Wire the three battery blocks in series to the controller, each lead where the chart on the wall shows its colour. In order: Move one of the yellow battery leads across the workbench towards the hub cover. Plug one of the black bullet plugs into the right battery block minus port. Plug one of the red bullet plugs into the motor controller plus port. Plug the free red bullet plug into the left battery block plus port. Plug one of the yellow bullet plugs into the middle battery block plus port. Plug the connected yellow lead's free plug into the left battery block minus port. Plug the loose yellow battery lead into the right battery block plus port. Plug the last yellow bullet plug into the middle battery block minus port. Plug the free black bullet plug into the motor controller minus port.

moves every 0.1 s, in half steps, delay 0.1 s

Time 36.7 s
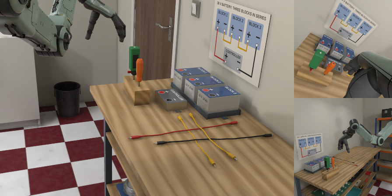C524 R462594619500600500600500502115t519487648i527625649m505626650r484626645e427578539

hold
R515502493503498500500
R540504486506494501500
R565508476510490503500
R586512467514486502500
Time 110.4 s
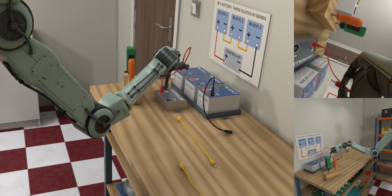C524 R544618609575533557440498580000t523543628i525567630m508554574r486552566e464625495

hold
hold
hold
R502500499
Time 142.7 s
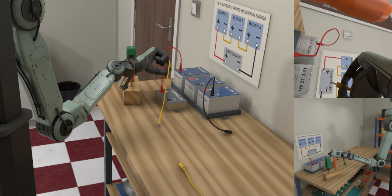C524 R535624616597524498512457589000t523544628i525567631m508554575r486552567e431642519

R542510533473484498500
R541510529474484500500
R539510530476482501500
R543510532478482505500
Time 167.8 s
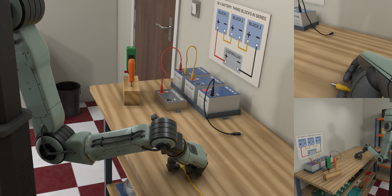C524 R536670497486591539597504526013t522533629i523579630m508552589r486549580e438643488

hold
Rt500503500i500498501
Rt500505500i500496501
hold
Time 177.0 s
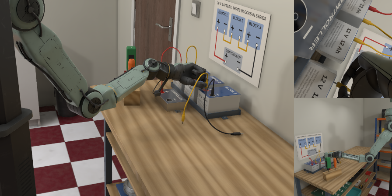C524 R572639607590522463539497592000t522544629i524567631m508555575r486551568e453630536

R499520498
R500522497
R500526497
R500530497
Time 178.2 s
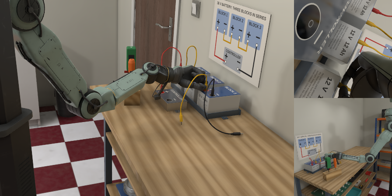C524 R572641607590521463539497592000t522545628i524567632m508555575r486551568e452631536

Rt503518489i504481487r500501499
Rt502514492i503485490m500500498r500501498
Rt501510495i502489494
Rt501511494i501488493m500500499
Rt502513493i502486491m500500501r500500501
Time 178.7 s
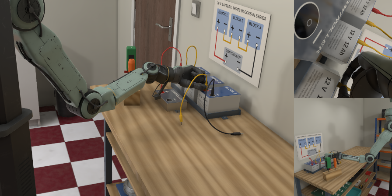C524 R572641607590521463539497592000t522544629i526567632m508555574r486552566e452631536

Rt502513493i503487492
Rt501508496i502491495
R500500500t500503499i500497499m500500499r500500499
R502504499t499500500i499500500
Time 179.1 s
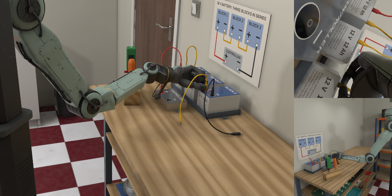C524 R571641607590521463539497592000t522544629i525567632m508555575r486552567e452631536

R502502499t500499500i500501500
R502500499
Rt501498500i500501500
R500498500t500496500i499503500m500500501r500500501
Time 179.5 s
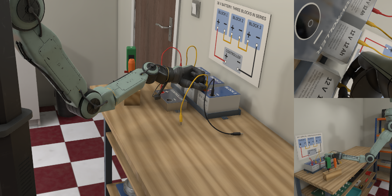C524 R572641607590520463539497592000t522543629i524569632m508555574r486552566e452630536

R496496501t500492500i498508499m500499505r500498504
R490496503t500490501i498511498m500499507r500498506
R478492507t500494500i499508499m500499507r500498506
R465488507i500503500m500500507r500499507
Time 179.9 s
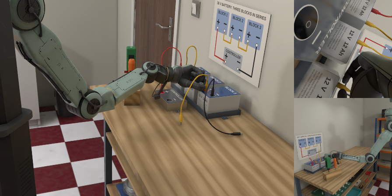C524 R571640607590521463539497592011t522535629i523576631m508553578r486551569e452631536

R447488501m500500507r500499507
R434490491m500500506r500499506
R427492481m500499504
R425494473
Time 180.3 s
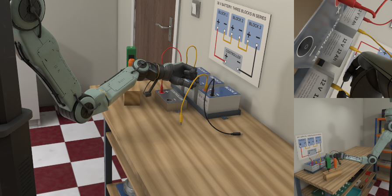C524 R560638607591521463538497592014t522533629i523579631m508553587r487549578e445635533

R434492468497500500500m500500501
R447488465496496501500
R460492468491486507500
R469500471487476513500
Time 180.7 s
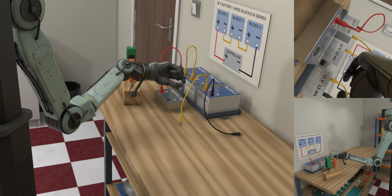C524 R545636601591521465536498593014t522533629i523579631m508553589r487549579e436640523

R476504473486470514500
R477504475484470512500
R480504478483470514500
R481504479484470515500
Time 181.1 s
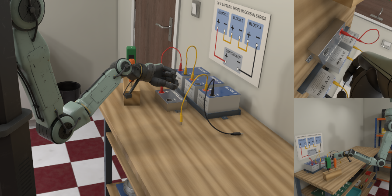C524 R539637595595526482516511598014t522533629i523579631m508553589r487549579e431643514

R481504479484470515500
R484506480484470515500
R484506480484470515500
R485506478486470514500
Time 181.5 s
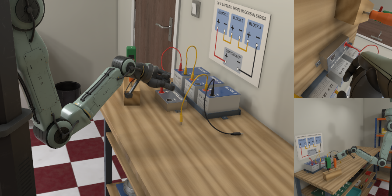C524 R534638592593535500491524597014t522533629i523579631m508553589r487549579e431644510

R485504478486468514500
R487504477484468515500
R493506475483470514500
R496510472483470514500
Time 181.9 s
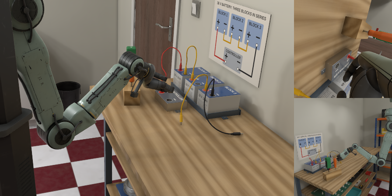C524 R530640588587546517465533588014t522533629i523579631m508553589r487549579e434644509

R500510472482470516500
R506512469482472516500
R518518465484472515500
R527524466486474514500
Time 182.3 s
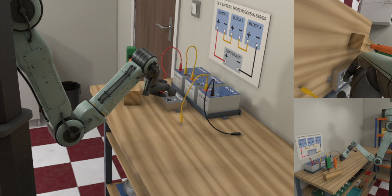C524 R529643582577557530443539572014t522533629i523579631m508553589r487549579e442642510

R527528476492484509500
R523530487
R512520496
hold
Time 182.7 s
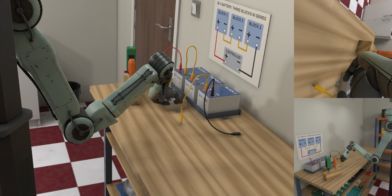C524 R534649577569563536432539562014t522533629i523579631m508553589r487549579e449639510

hold
hold
R518518494507504505500
R534538488513506510500
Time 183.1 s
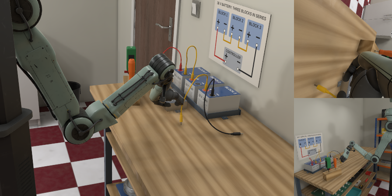C524 R535650577568564536432538562014t522533629i523579631m508553589r487549579e449639510

R537546489512504509500
R531546494508504504500
R520540499
R512528503
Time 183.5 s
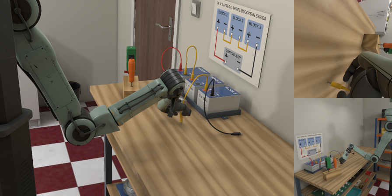C524 R543660575566565538432530568014t522533629i523579631m508553589r487549579e451639508

R507514502
R500504500
hold
hold
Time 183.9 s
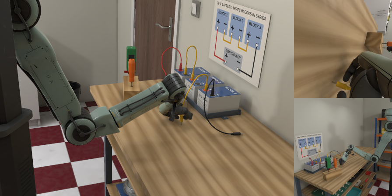C524 R544663576566564538433530568014t522533629i523579631m508553589r487549579e451639508

Rt501502500i500498500
Rt500505500i500495500
Rt500505500i500495500
Ri501495500
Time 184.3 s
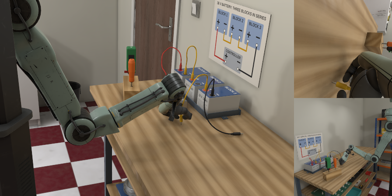C524 R544663576567564538433530568010t522536629i523576631m508553589r487549579e451639508

Ri501495500
Rt500501500i500495500
Rt500502500i500495500
Rt500503500i500495500
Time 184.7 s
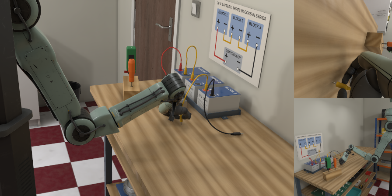C524 R544663576567564538433530568004t522539629i524570631m508553589r487549579e451639508

Rt500504500i501495500
Rt501503498i501496498
Rt502512493i503489492m500500497r500500497
Rt503521488i504480486m500500496
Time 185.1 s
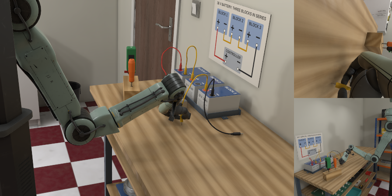C524 R544663576567564538433530568000t522540629i525567631m508553589r487549579e451639508

Rt503523488i504478486r500500496
Rm500500496r500500497
Rm500500496r500500497
Rm500500496r500500497
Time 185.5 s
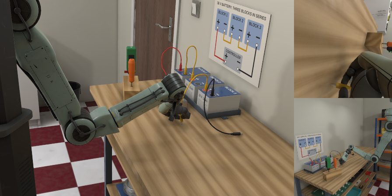C524 R544663576567564538433530568000t521542628i525565630m508553584r487549575e451639508

Rm500500496r500501497
R501498502
R502492509503500500500m500500497r500501497
R502482519506500501500m500500497r500501497
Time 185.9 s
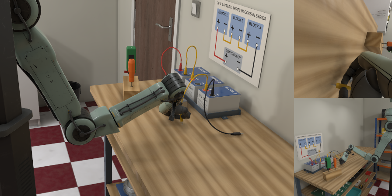C524 R544663576566564538433530568000t521542628i525565630m508553579r486550571e451639508

R504466538508500504500
R508452555515502506500m500501498r500501498
R515444567518502506500
R517442576521500507500
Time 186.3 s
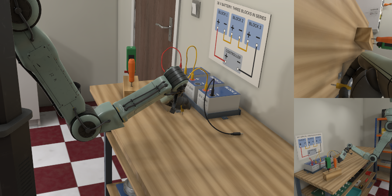C524 R545654586565563543433521571000t521542628i525565630m508554576r486551568e455637511

R520444581524500504500
R523448581525502503500
R526450581525502503500
R529452585524500501500
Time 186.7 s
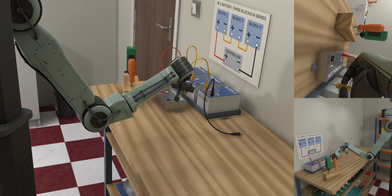C524 R550642604563558552433506574000t521542628i525565630m508554576r486551567e463632517

R531454585524498501500
R535460580522500503500
R545476564521504501500
R553492545519508498500
